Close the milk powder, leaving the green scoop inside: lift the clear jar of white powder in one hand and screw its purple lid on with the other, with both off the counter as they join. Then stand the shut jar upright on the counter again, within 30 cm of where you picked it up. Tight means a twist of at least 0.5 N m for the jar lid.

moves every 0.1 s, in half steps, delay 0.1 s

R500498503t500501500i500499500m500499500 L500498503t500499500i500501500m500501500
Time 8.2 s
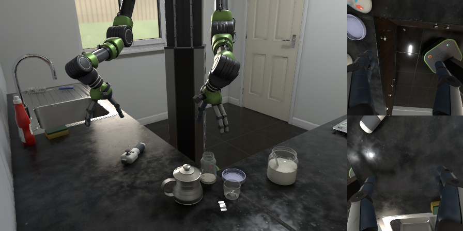C522 R425600500501600495415499447126t500425646i512574647m488574647e436522573 L533600475499600497447502585126t500575645i512426647m488426647e554521545

R504494498491494498500t500509500i500491500m500491500 L503492497500494500500t500491500i500509500m500509500
R511488494481486494500t500512500i500488500m500488500 L506482487500486500500t500488500i500512500m500512500
R519482488465476488500t500511500i500489500m500489500 L508470473499474499500t500489500i500511500m500511500
R526474480452468484500t500508500 L510458461499464499500t500496500i500499500m500499500
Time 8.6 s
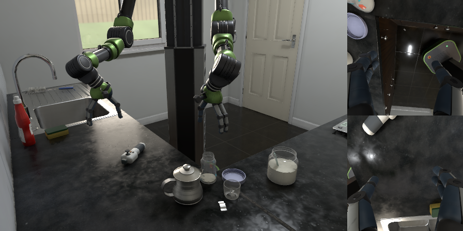C522 R426598498504599487419496442109t500436646i512562647m488562647e437524576 L534598473500600497442502581110t500564646i512437647m488437647e555520544

R530470478441460482500t500509501i500494501m500494501 L513448452498454496500t500490501i500507501m500507501
R534466477434456481500t500502500i500498500m500498500 L517440445498446496500t500497500i500504500m500504500
R535464475430454483500t500508501i500494501m500494501 L518436441498442496500t500497499i500503499m500503499
R537462477427454483500t500521500i500484501m500484501 L519436439498440496500t500501499i500499499m500499499
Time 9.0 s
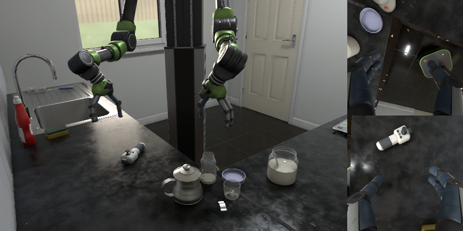C522 R432594494520589458432481429099t500442646i512558647m488558647e439530585 L536589464503600497422504563100t500559646i512441647m488441647e556517540

R537460477427456486500t500503500i500498500m500498500 L519438442498440496500t500486501i500509501m500509501
R537458479426456488500t500514499i500489500m500489500 L519438442497440497500t500499500i500501500m500501500
R538456481424458489500t500487498i500508498m500508498 L519438442497440500500t500502500i500501500m500501500
R541456483424458489500 L519438442497440500500
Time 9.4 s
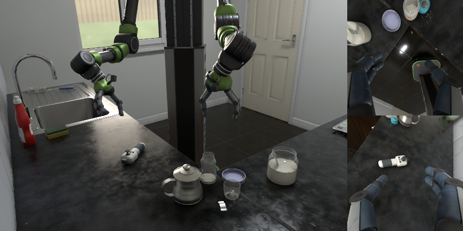C522 R438587489538565434448456427077t500455646i512549648m488549648e440533593 L539580455506600497406506534094t500555646i512444647m488444647e558514537

R541454483423458491500t500487499 L518438444497440500500
R543452485422460492500 L517440445499440501500
R543450487423460493500 L517440445497440503500
R545450489423462493500 L515444447497440503500
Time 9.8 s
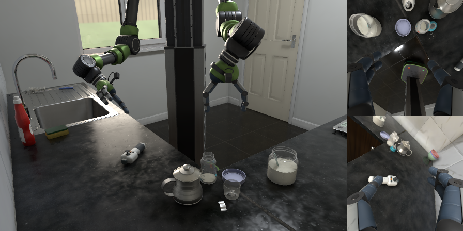C522 R445579486557532424460430440098t500442645i512557646m488557646e441534596 L542571446506600499400506502099t500559646i512443647m488443647e559510533

R545448492422464495500 L515448449496440502500
R546446493423466496500 L514452454497440500500
R548446494422468498500 L515458459499440501500
R548444494423468499500 L515462462499438501500
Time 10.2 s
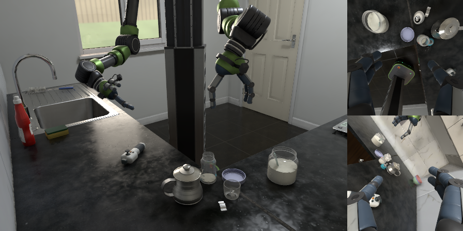C522 R453570484571500430468411467098t500442646i512557646m488557646e440534595 L544563437505600499405505470099t500559646i512443647m488443647e560508530

R548444494423468499500 L514470467499440504500
R546442496423470499500 L511474470499440504500
R548442497422472500500 L510480474498444506500
R551440497422472500500 L508488475498448506500
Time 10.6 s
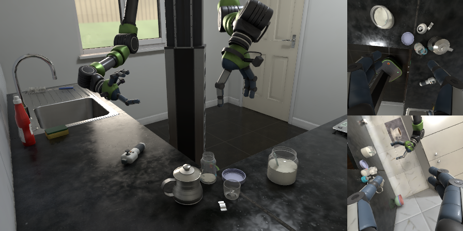C522 R460561483582474449470405501098t500442646i512557646m488557646e439532589 L546559432503600501420503440099t500559646i512443647m488443647e560506529

R552438498422474500500 L506502484498460506500
R554436500422474500500 L505520491499474504500
R555436501422476500500 L503524497499486501500
R555434501421476502500 L501518501
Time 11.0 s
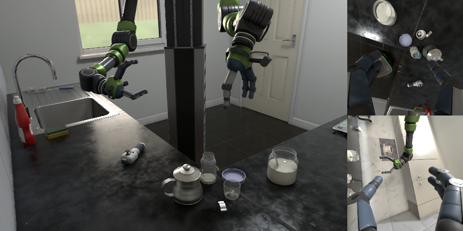C522 R469551483587458475468412536098t500442646i512557646m488557646e439527580 L547561430500600501432501427099t500559646i512443647m488443647e560506529

R555434501419478501500
R555434501421478499500 L499502504
R550440501428480500500
R543448503439484499500
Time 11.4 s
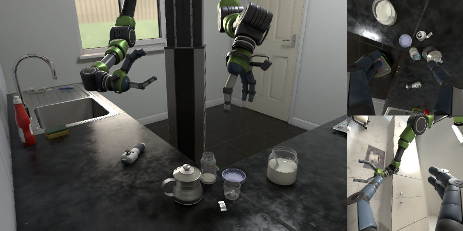C522 R478541483589454505462434565098t500442646i512557646m488557646e440520570 L547562429500600500432501426099t500559646i512443647m488443647e560507530

R531462504455490500500
R517476505
hold
hold
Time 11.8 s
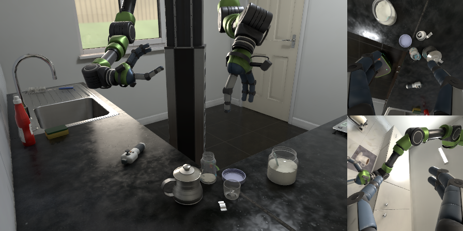C522 R481536483588457517459447574098t500442646i512557646m488557646e441517565 L547562429500600500432500426099t500559646i512443647m488443647e560507530

hold
hold
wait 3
R499496507 L500494506
R501494508
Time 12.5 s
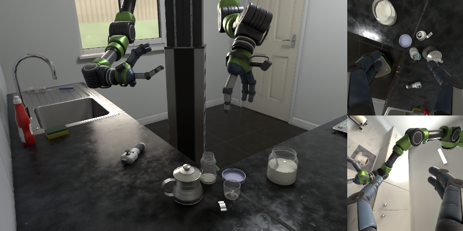C522 R481536483588457518459448575098t500442646i512557646m488557646e441517565 L547562429500600500432500426099t500559646i512443647m488443647e560507530

hold
hold
L499498504
hold
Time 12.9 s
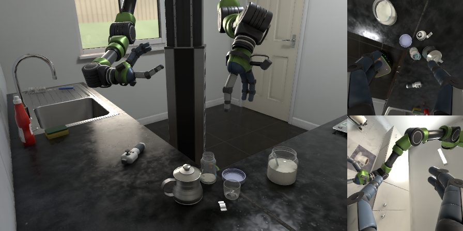C522 R481536484588457518459447575098t500442646i512557646m488557646e441518566 L547562430500600500432500426099t500559646i512443647m488443647e560507530

hold
R499500504 L499500504
R499508504e498498487 L499506504e500504494
R499518504e498510487 L499518504e500514494
R499532504e496526489 L500534503e500528494
R500546503e498534487 L499548501e500538494
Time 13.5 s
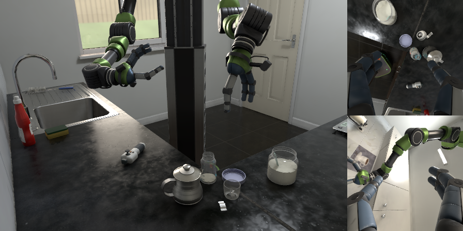C522 R481538484588457518459448575098t500442646i512557646m488557646e441520566 L547564430500600500432500426099t500559646i512443647m488443647e560510530

R500560503e497536482 L499560501e500546494
R500562503e497538482 L499562501e500548494
R499558504e498542485 L500558503e500550494
R499552504e498546490 L500552503e500550494
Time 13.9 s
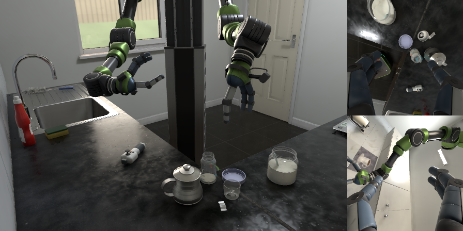C522 R481547484588457518459448575098t500442646i512557646m488557646e441527565 L547573430500600500432501426099t500559646i512443647m488443647e560518530

R500550506e499548492 L499550504e500550494
R500550506e498548493 L499548504e500548494
R500548506e499546492 L499548504e500548494
R500548503e498544490 L500548503e500546494
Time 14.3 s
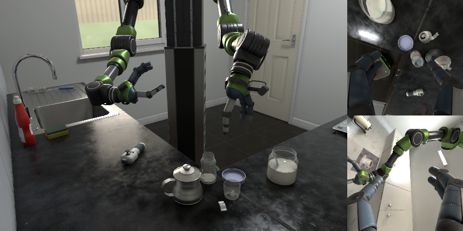C522 R481555484588457518459448575098t500442646i512557646m488557646e441536565 L547582430500600500432500426099t500559646i512443647m488443647e560526530

R500550503e496544489 L500552503e500546494
R500550503e498544490 L500552503e500548494
R499550504e498546493 L500550503e500548494
R499550504e498546490 L500550503e500548494
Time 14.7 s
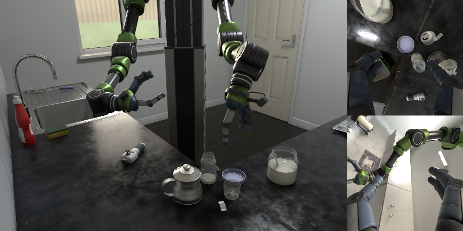C522 R481564484588457518459448575098t500442646i512557646m488557646e441544564 L547590430500600500432500426099t500559646i512443647m488443647e560534530

R499552504e498546490 L500550503e500548494
R499552504e498548490 L500552503e500548494
R499550504e498550493 L499550501e500550494
R500550506e498550493 L499552501e500550494
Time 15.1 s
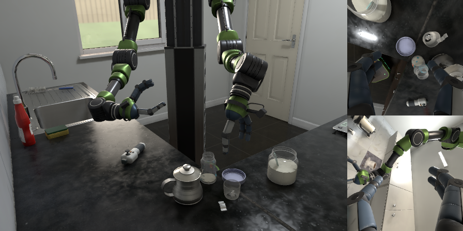C522 R481572484588457518459448575098t500442646i512557646m488557646e441552564 L547598430500600500432500426099t500559646i512443647m488443647e560543530

R502550504e500550494 L499550504e500550494
R502550504e499548492 L499550504e500550494
R500546503e500550494 L499546504e500550494
R499538504e500554500 L500538503e500548494
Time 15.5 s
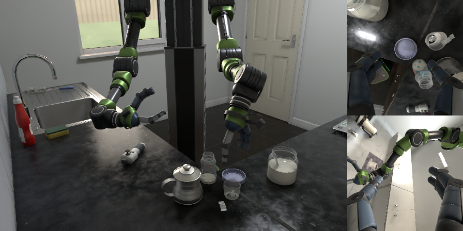C522 R481580484588457518459448575098t500442646i512557646m488557646e441561565 L547607430500600500432500426099t500559646i512443647m488443647e560551530

R499526504e500540500 L500526503e500534494
Re500522497 Le500518494
hold
hold
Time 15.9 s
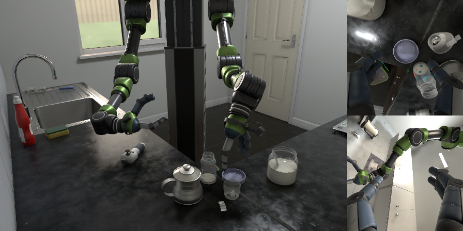C522 R481585484588457518459447575098t500442646i512557646m488557646e441567566 L547611430500600500432500426099t500559646i512443647m488443647e560556530

hold
L497512500500506500500t500498500i500501500m500501500
R500498503 L496524499499512501500t500494500i500504500m500504500
L496540499499512501500t500499500i500501500m500501500
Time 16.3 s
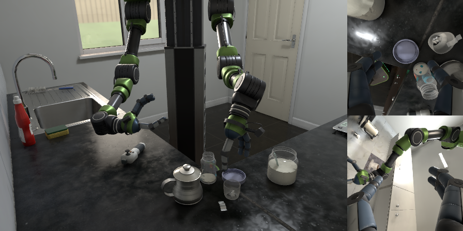C522 R481585484588457518459448575098t500442646i512557646m488557646e441567566 L547613430500600500431500428096t500557646i512443647m488443647e560556529

L497548500499510501500t500491501i500507501m500507501
L497550500t500502500i500499500m500499500
L497548503t500499500i500501500m500501500
L497542503t500498500i500502500m500502500
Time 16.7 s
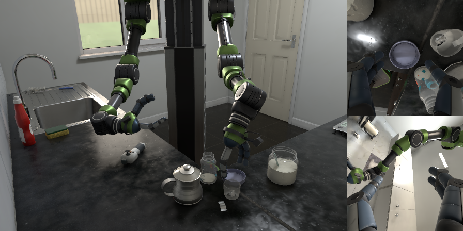C522 R481585484588457518459447575098t500442646i512557646m488557646e441567566 L546620429500600500428500431091t500554646i512446647m488446647e560554528

L499536504t500499499i500502499m500502499
L500530503t500495500i500504500m500504500
L500522503t500482499i500514500m500514500
L500514503t500495500i500504500m500504500
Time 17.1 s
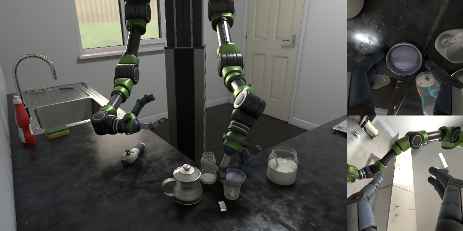C522 R481585484588457518459447575098t500442646i512557646m488557646e441567566 L546626429500600500427500431080t500548646i512451647m488451647e560552527

Lt500504500i500498500m500498500
Lt500511500i500495500m500495500
Lt500497500i500503500m500503500
Lt500497500i500504500m500504500
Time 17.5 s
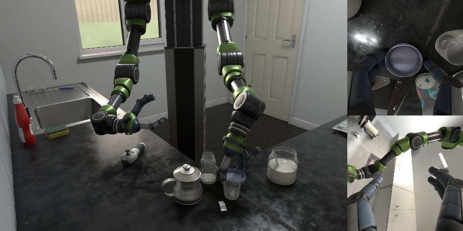C522 R481585484588457518459448575098t500442646i512557646m488557646e441567566 L546626429500600500427500431081t500551646i512452647m488452647e560551526

hold
Lt500496500i500505500m500505500
Li500505500m500505500
Li500505500m500505500
Lt500496499i500505500m500505500
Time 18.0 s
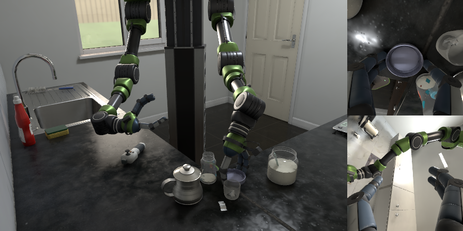C522 R481585484588457518459448575098t500442646i512557646m488557646e441567566 L546626429500600500428500431074t500546646i512454646m488455646e560551526

Li500505500m500505500
Lt500501500
Lt500494500i500506500m500506500
Lt500480497i500516499m500516499
Lt500466492i500525497m500525497
